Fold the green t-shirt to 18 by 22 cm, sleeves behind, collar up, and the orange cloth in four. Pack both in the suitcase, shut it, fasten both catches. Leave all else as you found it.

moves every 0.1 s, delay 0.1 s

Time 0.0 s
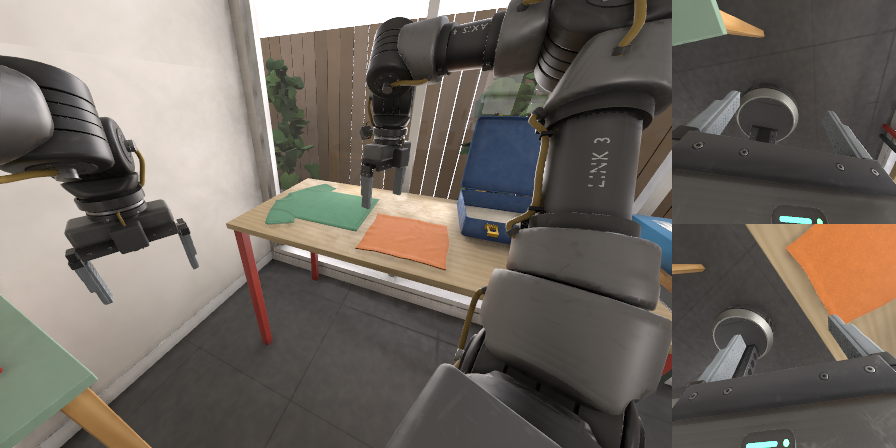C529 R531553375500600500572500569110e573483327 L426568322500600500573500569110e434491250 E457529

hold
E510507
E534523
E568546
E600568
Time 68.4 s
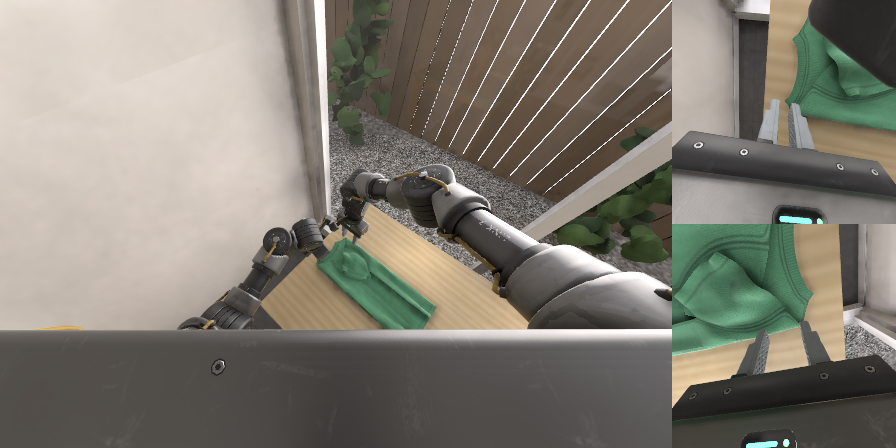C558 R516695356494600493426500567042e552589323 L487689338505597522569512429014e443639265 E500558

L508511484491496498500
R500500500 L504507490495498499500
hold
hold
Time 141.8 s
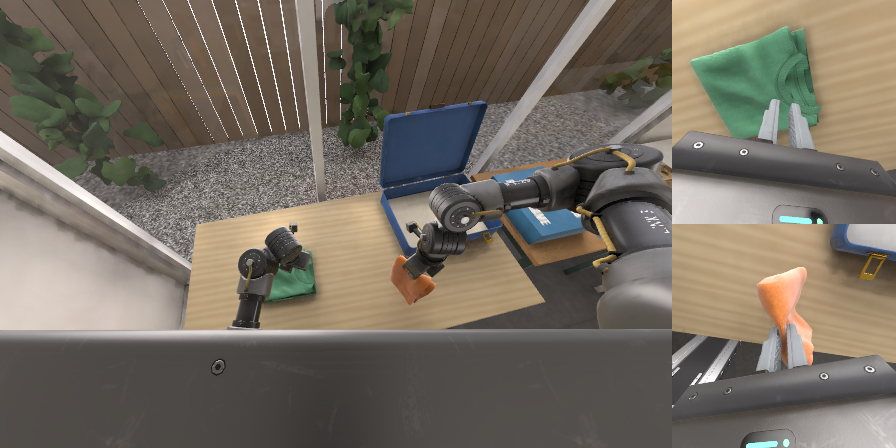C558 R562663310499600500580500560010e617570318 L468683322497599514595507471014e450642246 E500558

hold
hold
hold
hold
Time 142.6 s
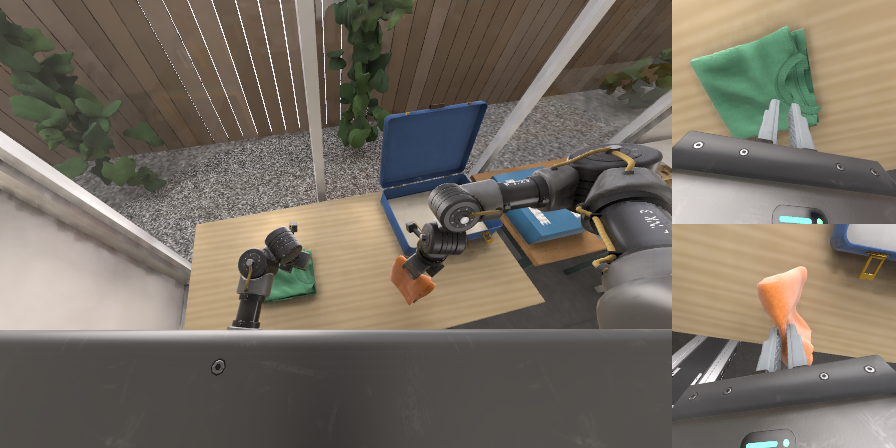C558 R562663310500600500580500560010e617570318 L468683322497599514595507471014e450642246 E500558

hold
hold
hold
hold
hold
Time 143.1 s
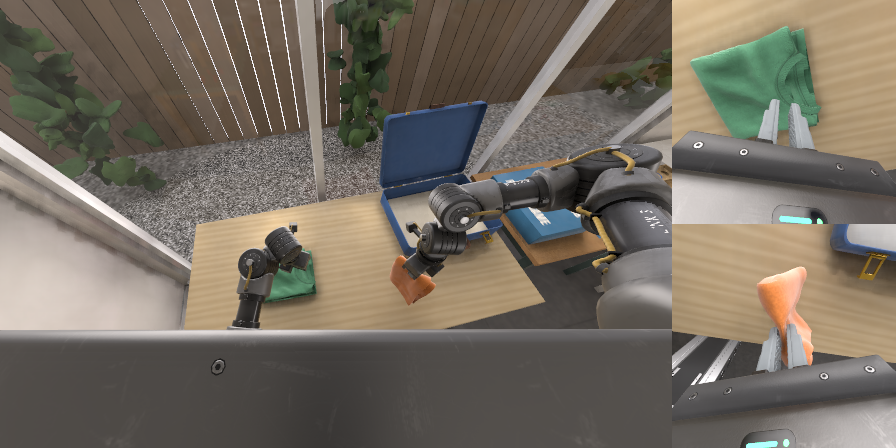C558 R562663310500600500580500560010e617570318 L468683322497599514595507471014e450642246 E500558

hold
R502498504500498500500
R504496508501496500500
R505495512501495500500
R505494512501494500500
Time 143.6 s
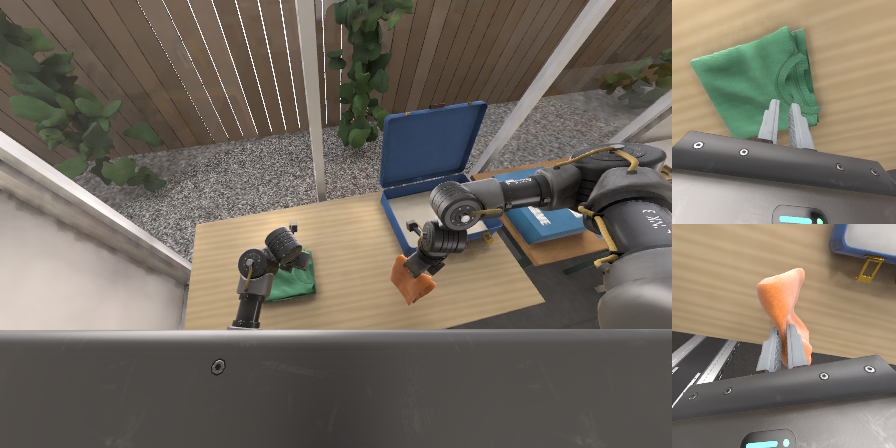C558 R562662311500600500579500562010e618570318 L468683322497599514595507471014e450642246 E500558

R506494513501494499500
R506494514501494499500
R506494515501494500500
R506494515501493500500
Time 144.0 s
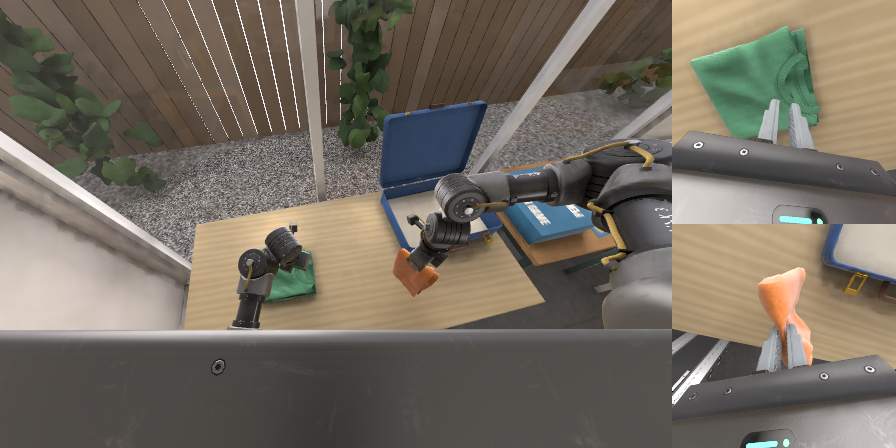C558 R564660316500600502574499567009e620567317 L468683322497599514595507471014e450642246 E500558

R507494516501492500500
R507494517501492500500
R507493518501492500500
R507493519502492500500e504489499
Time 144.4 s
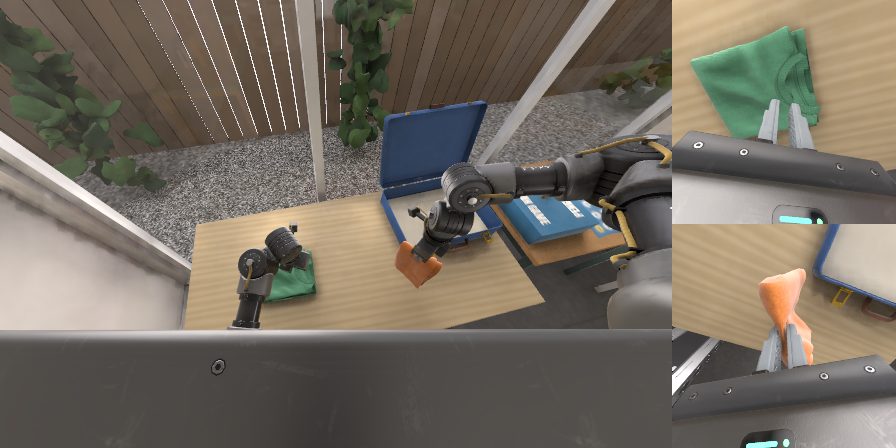C558 R567658322500600502567498574009e622564316 L468683322497599514595507471014e450642246 E500558

R506494519502492500500
R507495519502491500500
R507495520501491500500
R507496521501491500500
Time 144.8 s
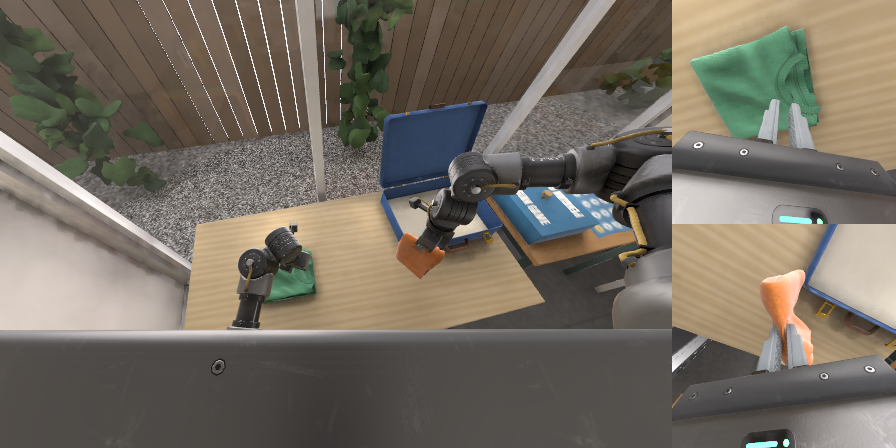C558 R569656329499600505559497581009e624561316 L468683322497599514595507471014e450642246 E500558

R506497522502491500500
R506497522502490499500
R507498523502490499500
R506499524502490499500
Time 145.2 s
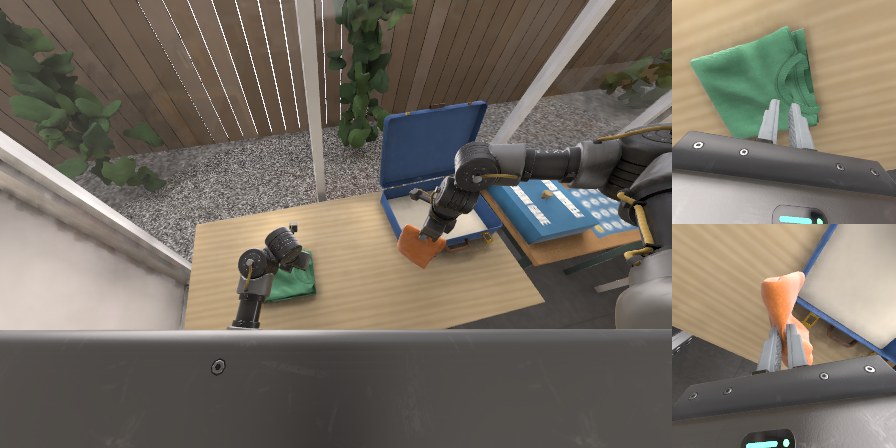C558 R572654338499600506549495587009e624559315 L468683322497599514595507471014e450642246 E500558

R506500524503490499500
R506499525503490499500
R506500526503490499500
R506500527503490499500e495495504
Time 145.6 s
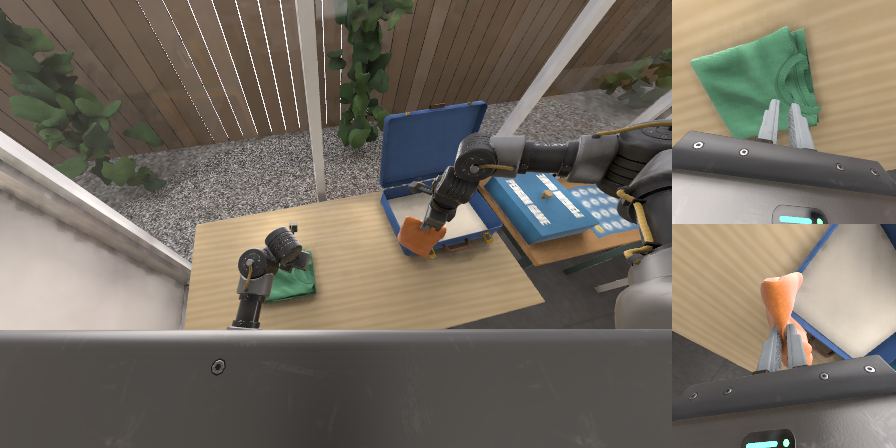C558 R574654347499600509537492593009e624558316 L468683322497599514595507471014e450642246 E500558

R505501527503489499500
R505500528503489499500
R505501528503489499500
R505501528504489499500
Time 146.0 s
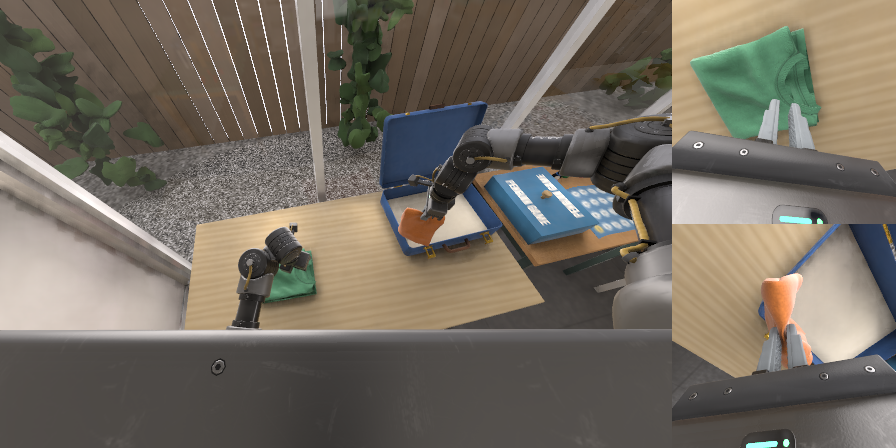C558 R576655358499599512524489596009e621558318 L468683322497599514595507471014e450642246 E500558

R505502528504489499500
R505502528503489499500
R504501528503489499500
R503501528503489499500
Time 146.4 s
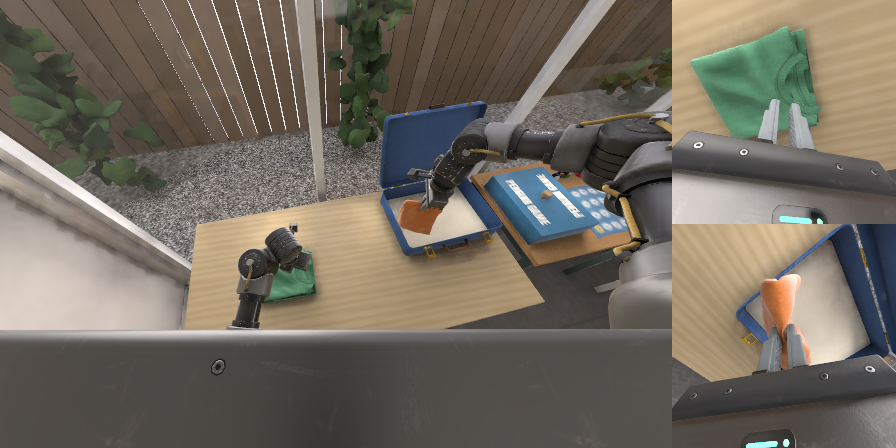C558 R578656368498599515510485598009e618558320 L468683322497599514595507471014e450642246 E500558

R503502528504489499500
R502503527504489499500
R502503527504489499500
R502504527503490499500e482501510
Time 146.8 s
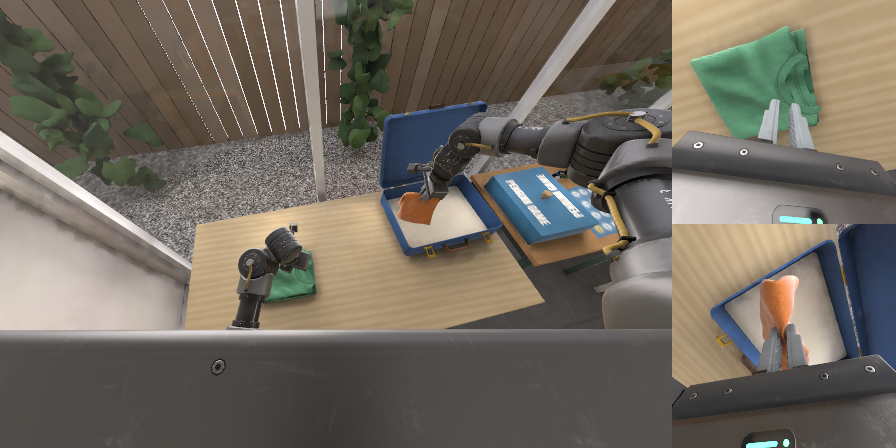C558 R579656379496598519496481598009e614559322 L468683322497599514595507471014e450642246 E500558

R501506528503492499500
R501509529503494498500
R500512530504495499500
R500515529504495499500
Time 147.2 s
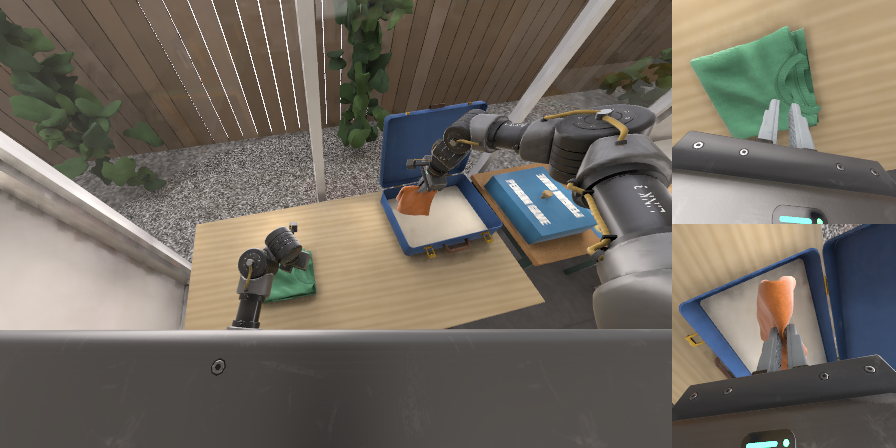C558 R580659390495597522485478596009e606560326 L468683322497599514595507471014e450642246 E500558

R500516525504495499500
R500518520503495499500
R501519513503496499500
R501521506503496499500
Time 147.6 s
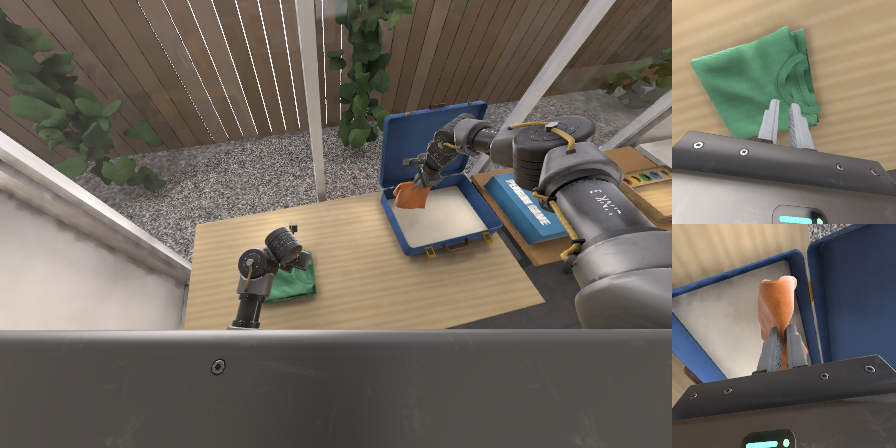C558 R579665400494597526478474594009e595567328 L468683322497599514595507471014e450642245 E500558

R501523501503498499500
R501525499503499500500
R501527496503500500500
R502525495
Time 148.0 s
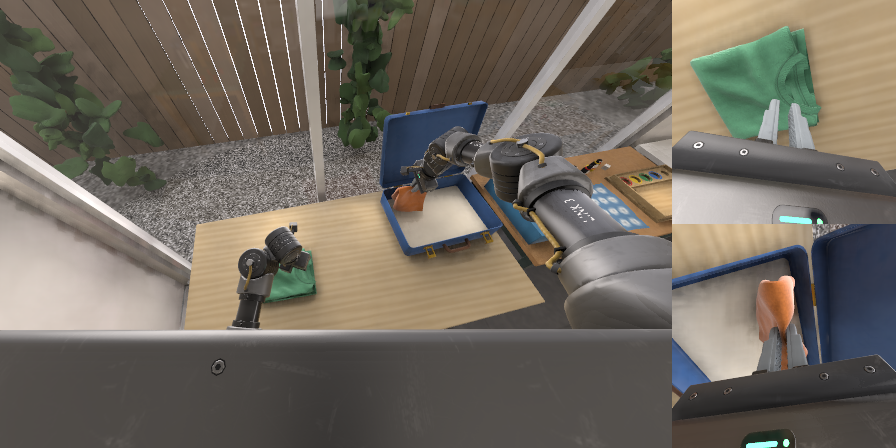C558 R580674401494596528475471593009e590575328 L468683322497599514595507471014e450642246 E500558

R503521491502500500500
R503517486
R505515482
R505515480
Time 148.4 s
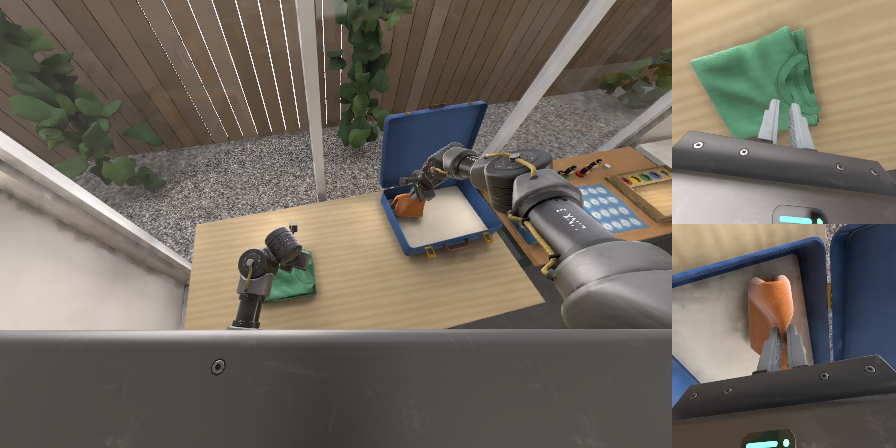C558 R581682398494595530476469592009e592581325 L468683322497599514595507471014e451642245 E500558

R505515480499499501500
R505514481
R504514482498499500500
R504514482498500499500
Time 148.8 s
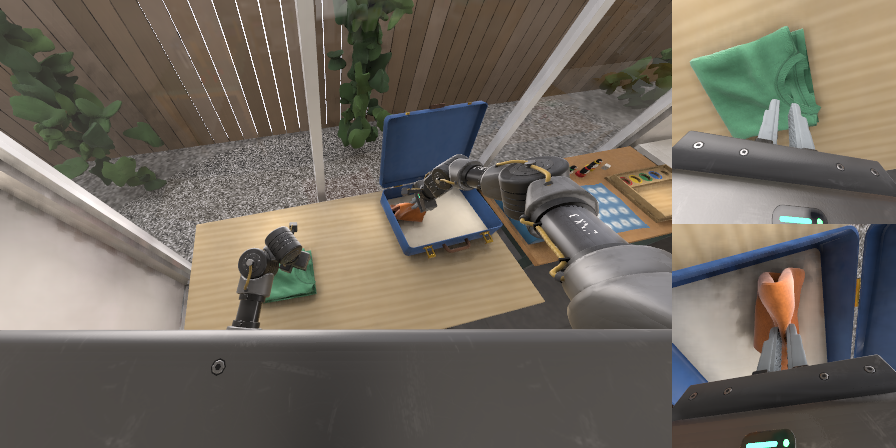C558 R583688391493595530475470592009e599582323 L468683322497599514595507471014e450642246 E500558

R503513483498500499500
R504512484498500499500
R504512484
R504512484498500500500e504503498
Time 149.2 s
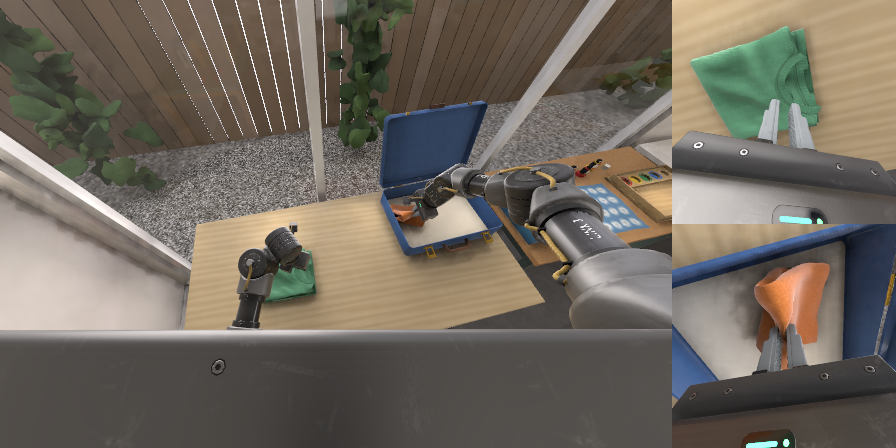C558 R584693384494596527475472593009e602585320 L468683322497599514595507471014e450642246 E500558

R504512485498500500500
R503511486497499500500
R503511487
R503510487498500499500
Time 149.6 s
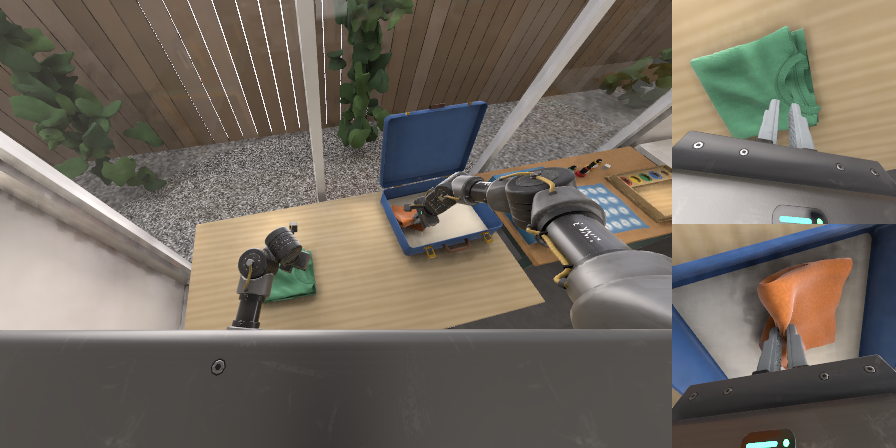C558 R586698378495597525475475594009e603586319 L468683322497599514595507471014e450642246 E500558

R504509487498500499500
R503509488498500499500
R503508489498499499500
R502508490498500500500
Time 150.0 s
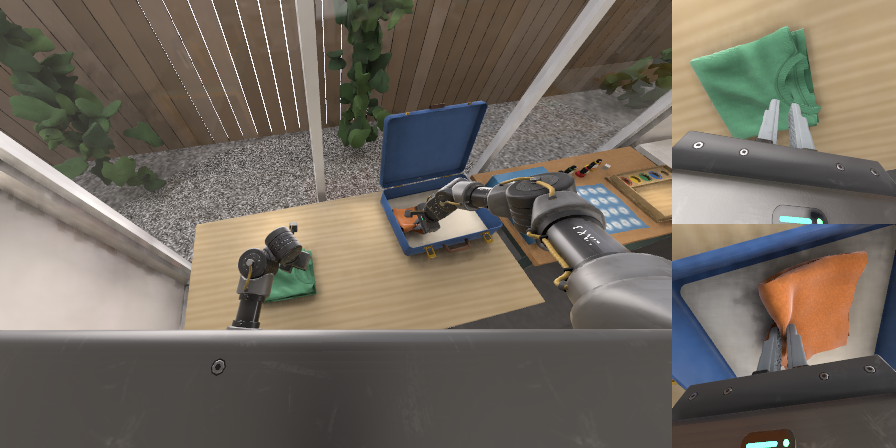C558 R587701374495597522475477594009e604588318 L468683322497599514595507471014e450642246 E500558

hold
hold
R500501499
hold
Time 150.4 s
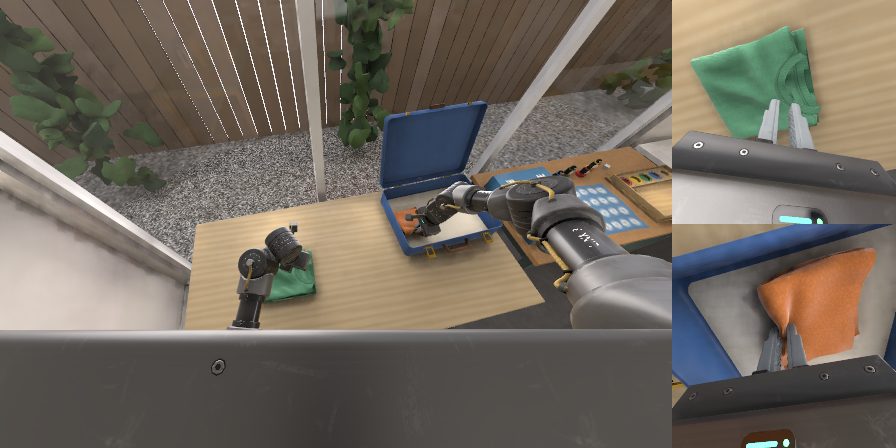C558 R588703372495598521475478594009e605589317 L468683322497599514595507471014e450642246 E500558

hold
R500500497499500499531
R501498494
R502497492
R502496494498500500500
R501495494
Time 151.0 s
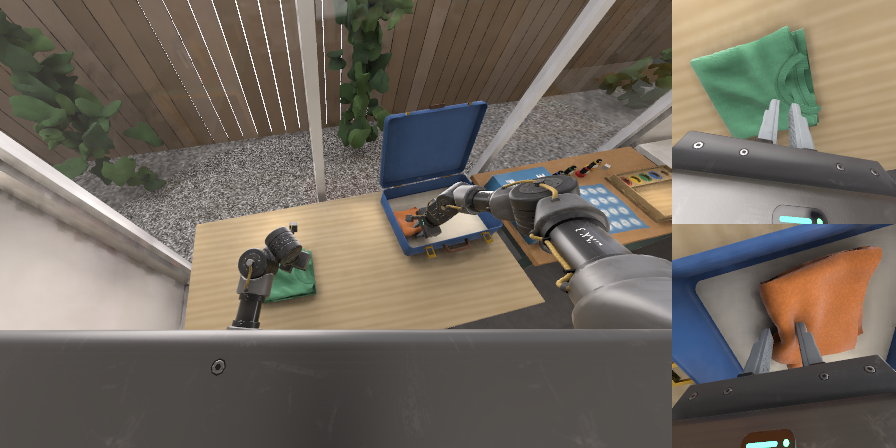C558 R588703369496598520475480595040e607588317 L468683322497599514595507471014e450642246 E500558

R501493494497500500500
R501491493
R501489494
R501484493
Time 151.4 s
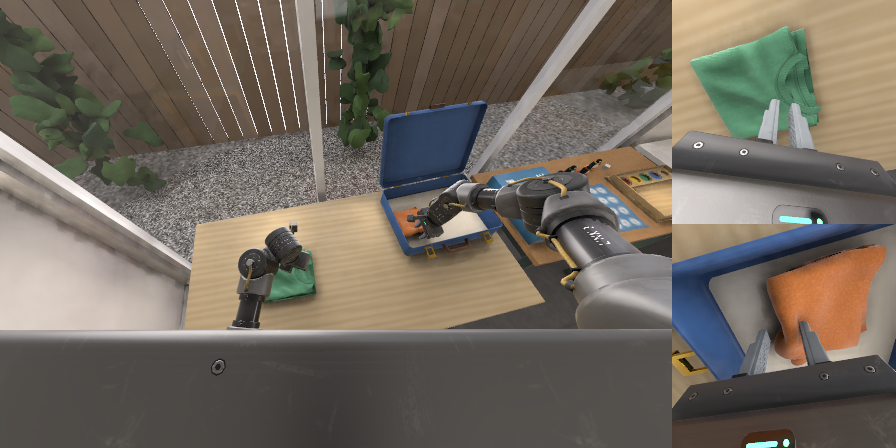C558 R589700367496598517475482595040e609586317 L468683322497599514595507471014e450642246 E500558

R501479492
R499473491500498500500
R498471490500496499500
R497469490500494499500
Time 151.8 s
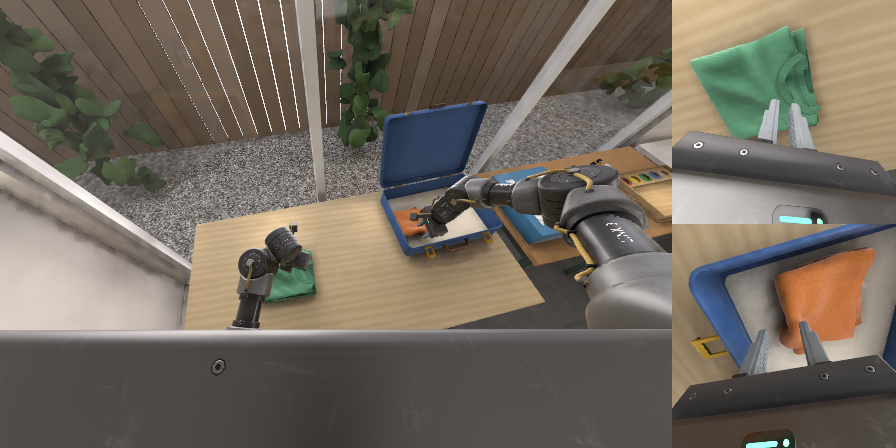C558 R589692364496598517474482595040e617577316 L468683322497599514595507471014e450642246 E500558

R496470490500493499500e513475500
R496475492500493499500
R497481494500494499500
R498490496
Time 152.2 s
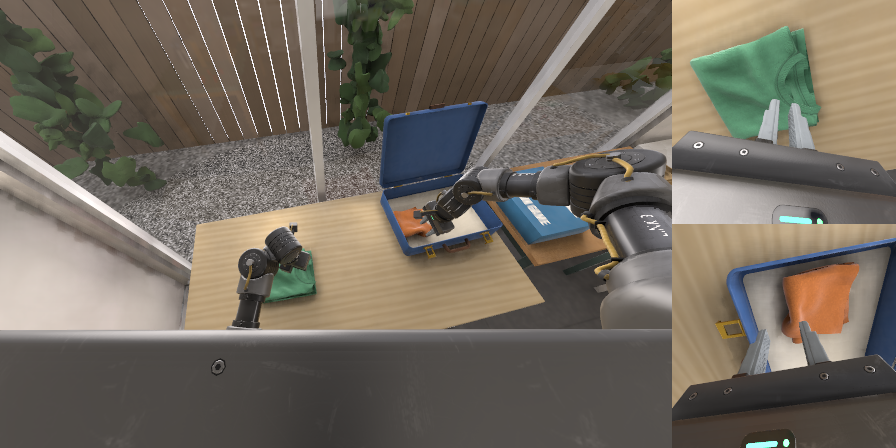C558 R587682361496598518466482592040e621571316 L468683322497599514595507471014e450642246 E500558

hold
hold
hold
R500502505499500500467
R501504510498501500500
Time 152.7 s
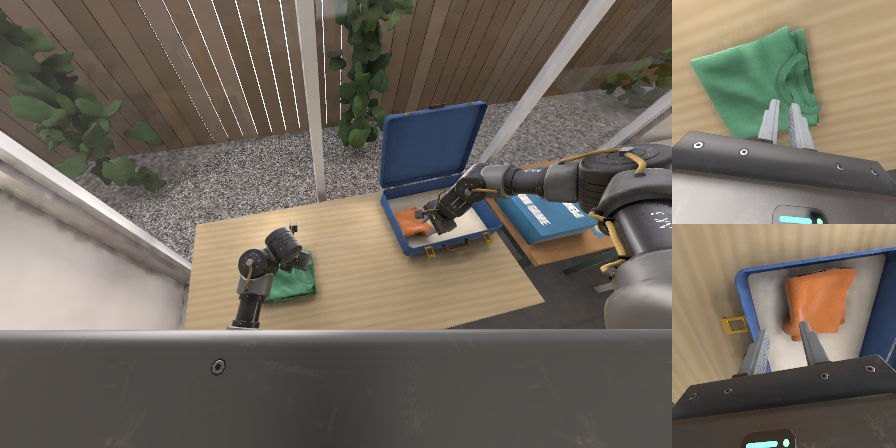C558 R587679360496598517463482591040e622569315 L468683322497599514595507471014e450642246 E500558

R502507514497502500500
R503509515497503499500
R504512516496503499500
R503513517496503499500
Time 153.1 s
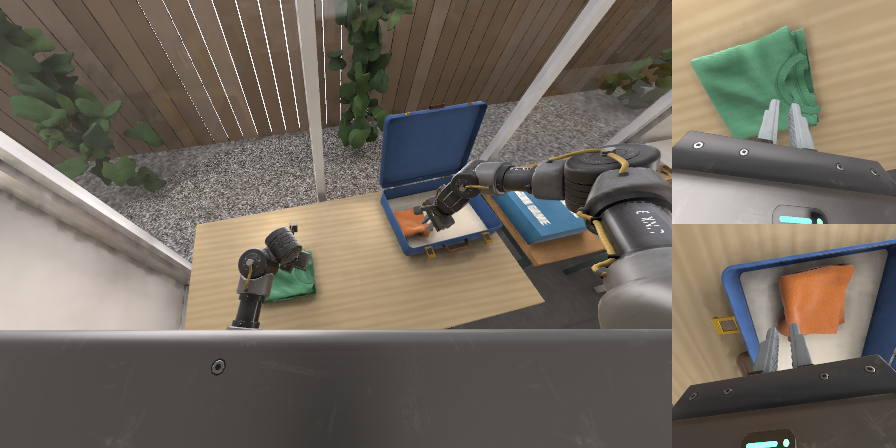C558 R588682364497599514465486593009e617571318 L468683322497599514595507471014e450642246 E500558

R503514516496504500500
R503516514496504499500
R504517512496504499500
R503518510496503499500
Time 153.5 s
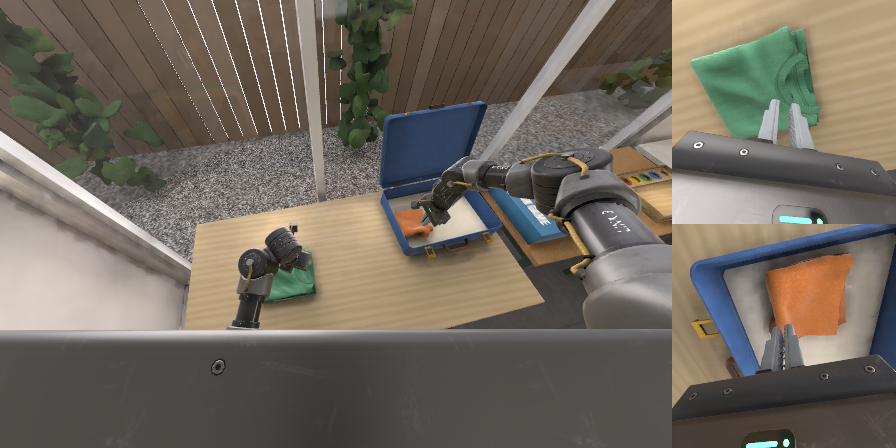C558 R589687370498600509470491595004e607576321 L468683322497599514595507471014e450642246 E500558

R502517509497503500500
R501518507497502499500
R502518505497501499500
R502518503497501499500e460529497
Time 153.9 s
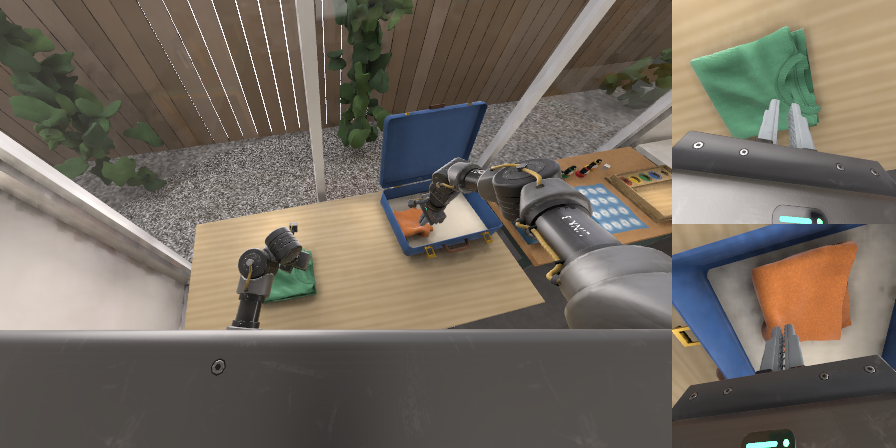C558 R590694374499600504474496596004e595585323 L468683322497599514595507471014e450642246 E500558

R503518501498501499500e462531492
R501515502
R499511503
R498508502
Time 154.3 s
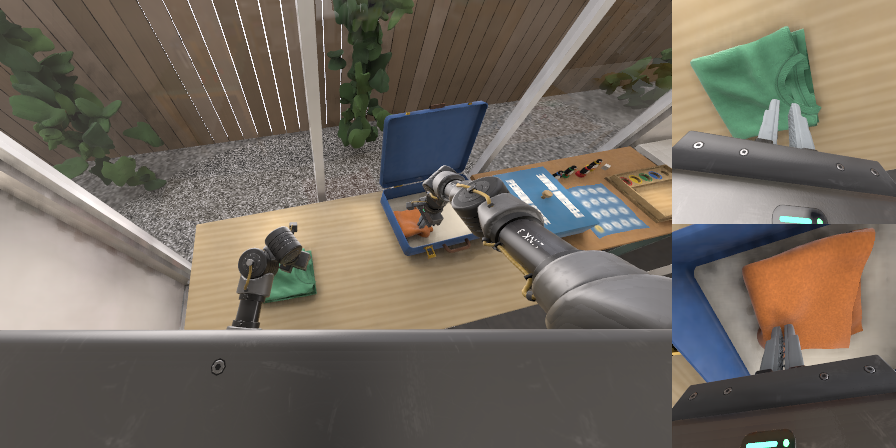C558 R591701374500600500475500597004e580596320 L468683322497599514595507471014e450642245 E500558

R499507500500500500500
R499506499e496509495
Re497507496
hold
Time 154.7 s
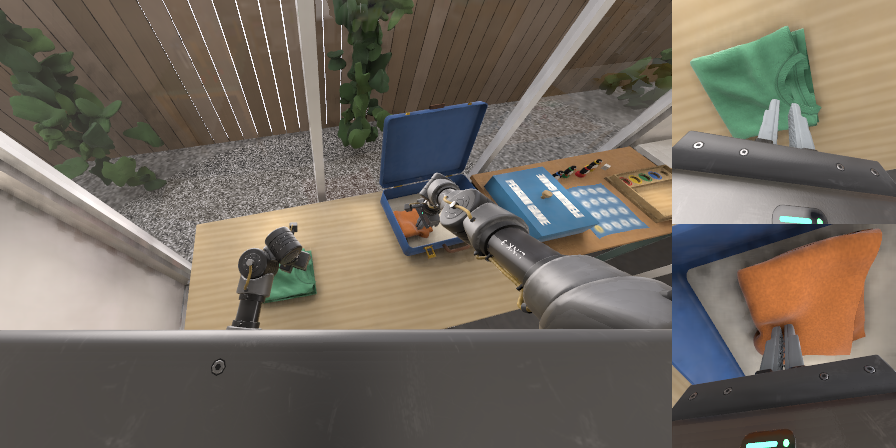C558 R590703375500600500474500597004e577601318 L468683322497599514595507471014e450642246 E500558

hold
L500500500
hold
R501501499500500500510
R502501497e504496503
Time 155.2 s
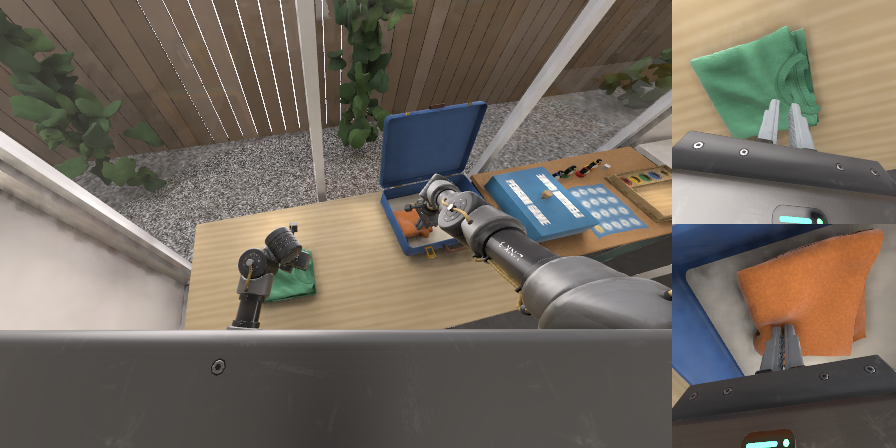C558 R590704375500600500475500597004e577602317 L468683322497599514595507471014e450642246 E500558

R502501496e506494503
Re504495502
hold
hold
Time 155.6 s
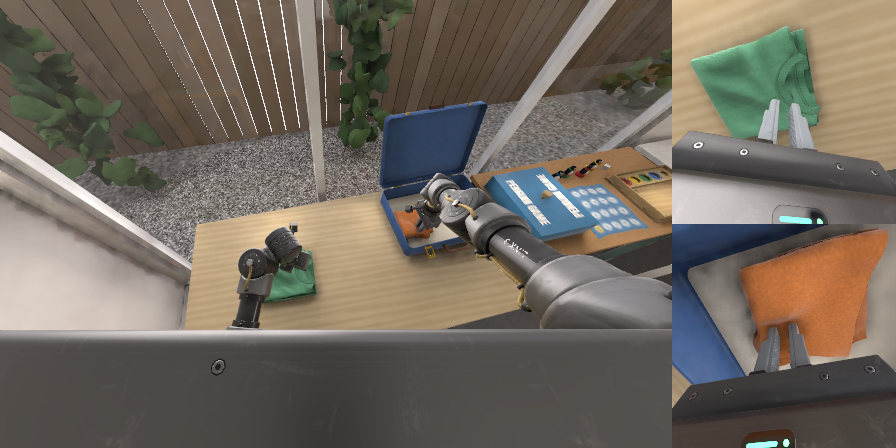C558 R591704374500600500475500597013e578600318 L468683322497599514595507471014e450642246 E500558

hold
R501501499
hold
hold
R500500500
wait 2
R501501497500500500512
R501501494
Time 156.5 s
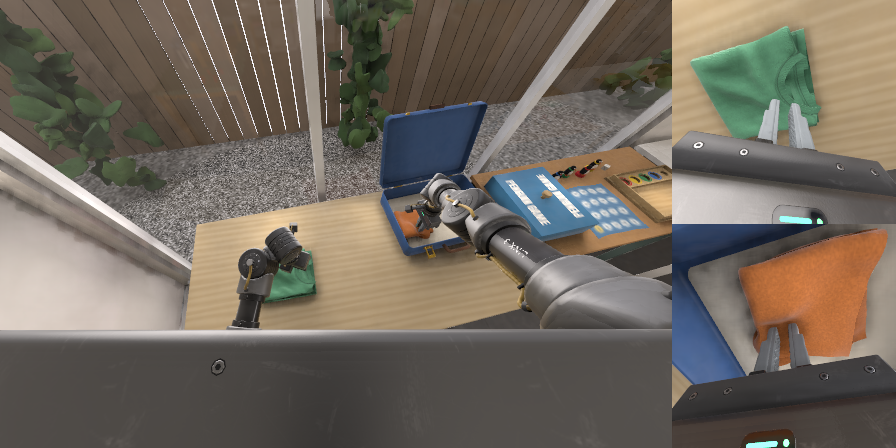C558 R591704374500600500475500597013e578600318 L468683322497599514595507471014e450642246 E500558

hold
hold
hold
hold
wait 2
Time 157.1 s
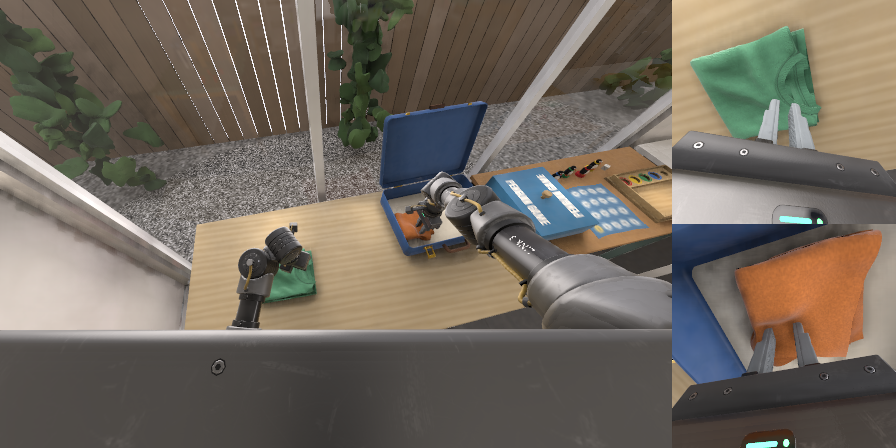C558 R591704373500600500475500597025e580599319 L468683322497599514595507471014e450642246 E500558

R501499498
R501497497501500500500
R501495494e527486504
R499488495502498500500e539482502
R498481497503497501500
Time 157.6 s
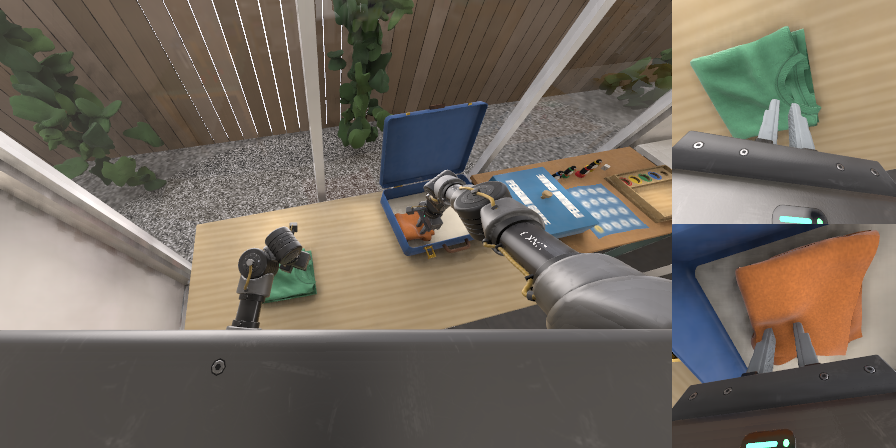C558 R591703371500600501475499597025e585596320 L468683322497599514595507471014e450642246 E500558

R497475499504497501500
R497476496504497501500
R497476496504497501500
R498478494504497501500
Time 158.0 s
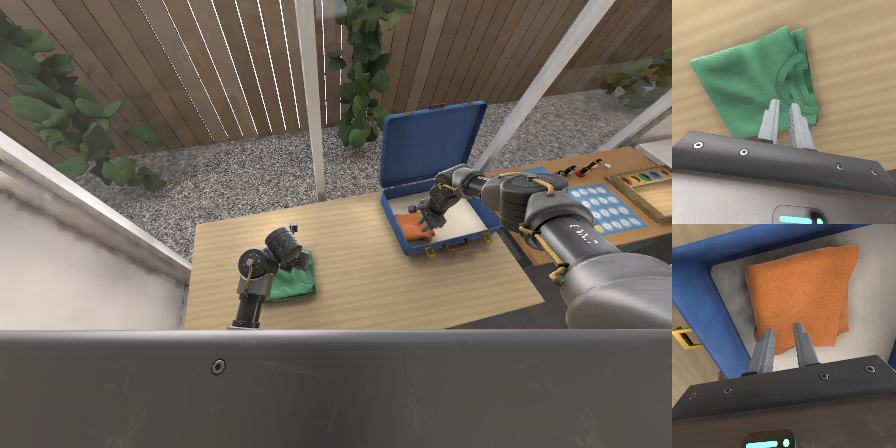C558 R590695371499600506471494595025e602587319 L468683322497599514595507471014e450642246 E500558

R497478495504498501500
R498481495503498501500
R498483497503498501500
R498488497
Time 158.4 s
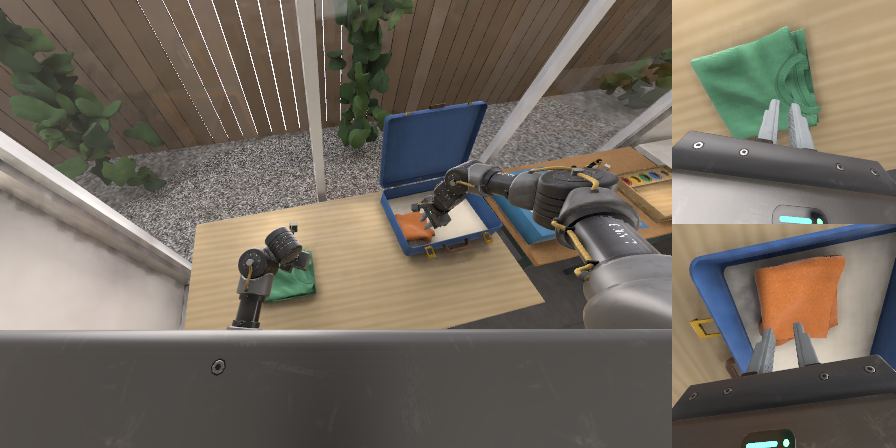C558 R590687369498599511468488594025e614581316 L468683322497599514595507471014e450642246 E500558

R499492498501499500500
hold
R500499500
hold
